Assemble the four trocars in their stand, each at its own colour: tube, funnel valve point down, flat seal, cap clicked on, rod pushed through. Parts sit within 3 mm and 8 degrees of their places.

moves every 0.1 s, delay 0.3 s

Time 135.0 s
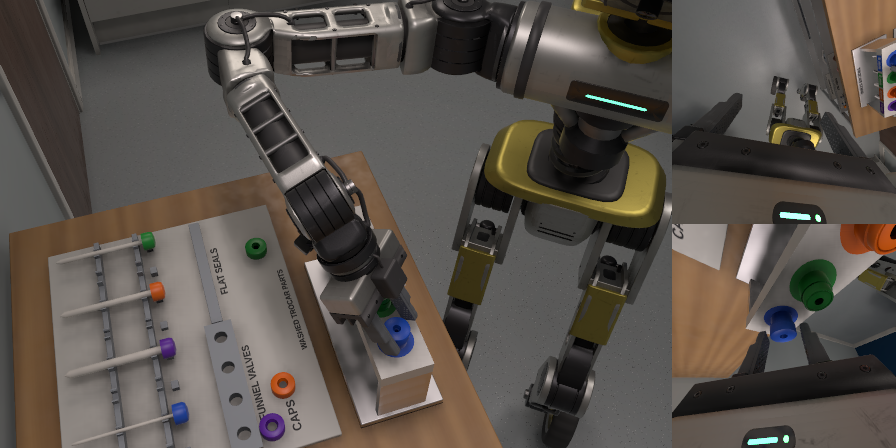C551 R525691359545587477546500589044e473643438 L609635357500600500407500537110e679595365

R465495538
R464502540
R464508540
R465511540
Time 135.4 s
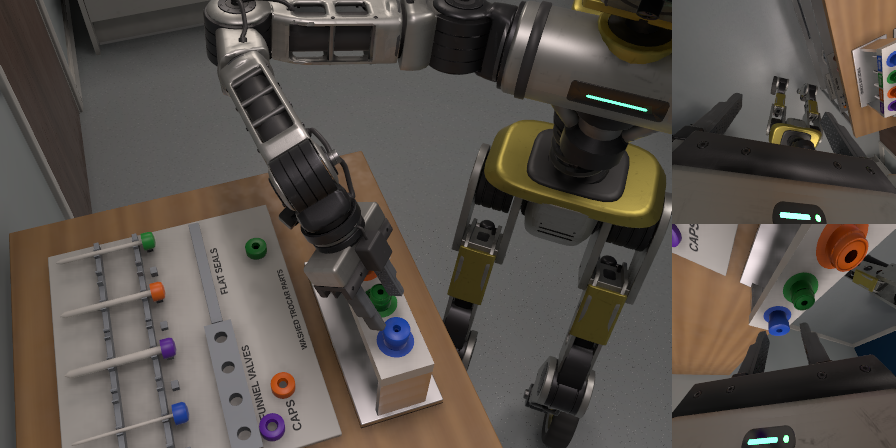C551 R519684366544587477546500589044e472642447 L609635357500600500407500537110e679595365

R465514539
R465516538
R466519538
R466521538
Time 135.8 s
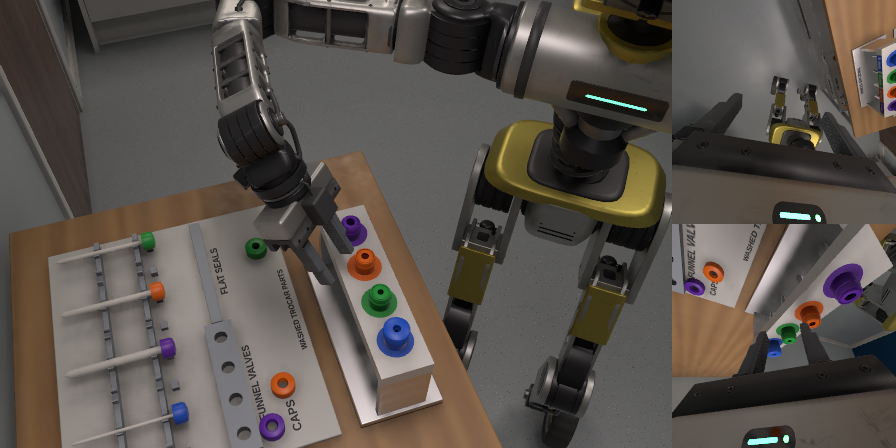C551 R503686383545586477546500589044e474645468 L609635357500600500407500537110e679595365

R467523536e513505525
R469526535e512506519
R471532531
R475535527
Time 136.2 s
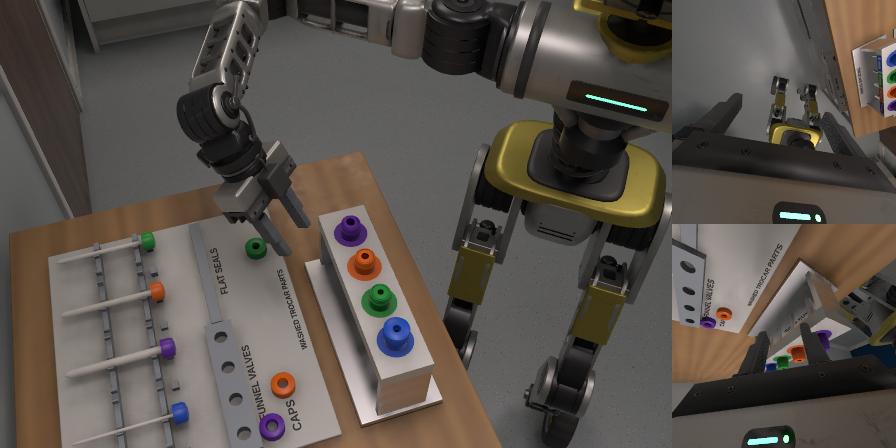C551 R489694399545586477546500589044e479647483 L609635357500600500407500537110e679595365

R483534519
R491527510
R497515503501500501500
R500505501
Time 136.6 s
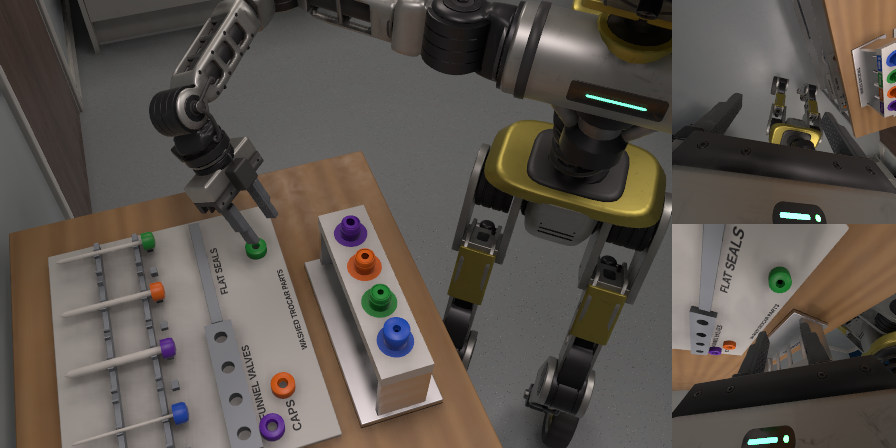C551 R476707413545586477545500589044e483649490 L609635357500600500407500537110e679595365

hold
hold
hold
hold
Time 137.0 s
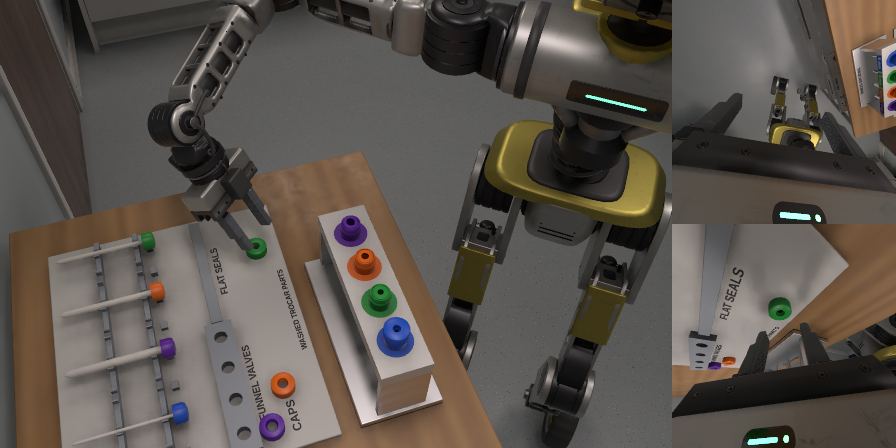C551 R474715416544587478545500589044e482649490 L609635357500600500407500537110e679595365

hold
R500508499
R500516499
R500519500
R500516500
R500512500
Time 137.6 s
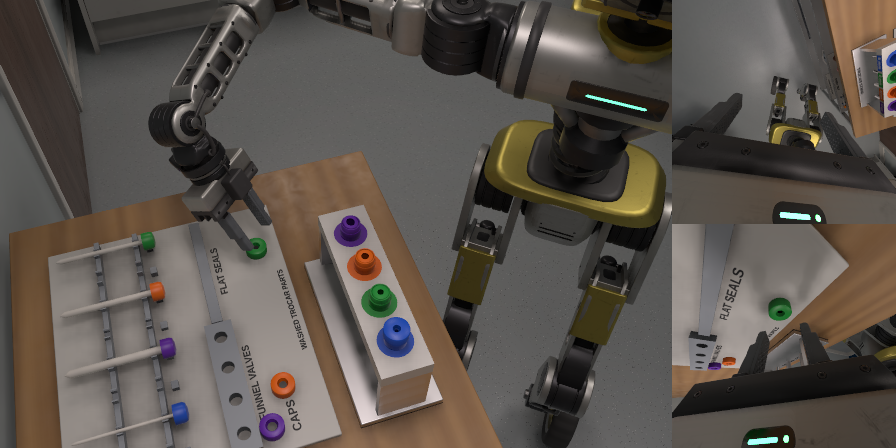C551 R474716415544587478546500589044e482649489 L609635357500600500407500537110e679595365

R500508500
hold
hold
R500500500499500500460
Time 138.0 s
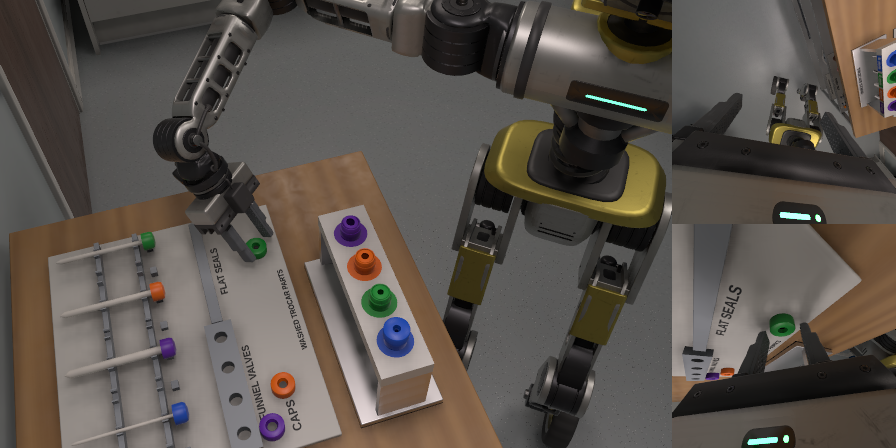C551 R474723415544587478545500589044e481649487 L609635357500600500407500537110e679595365

R500500500499500500460
R500500500500500500468
hold
hold
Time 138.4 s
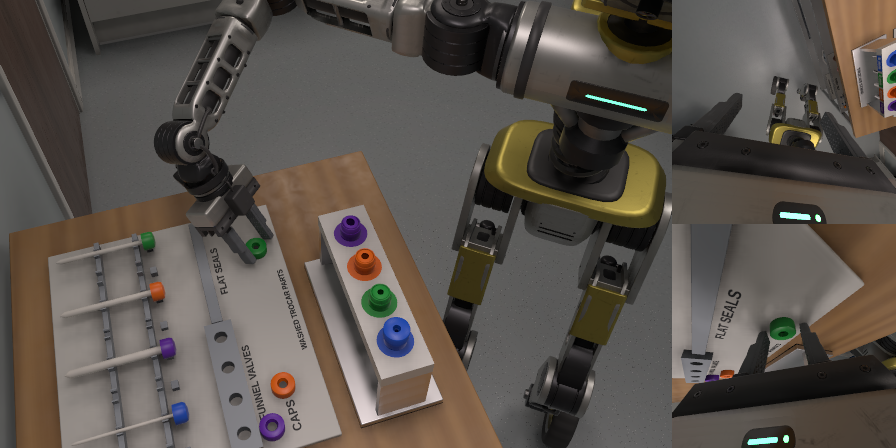C551 R474724415544587477545500589032e481649487 L609635357500600500407500537110e679595365

hold
R501489499
R503477497
R511467489
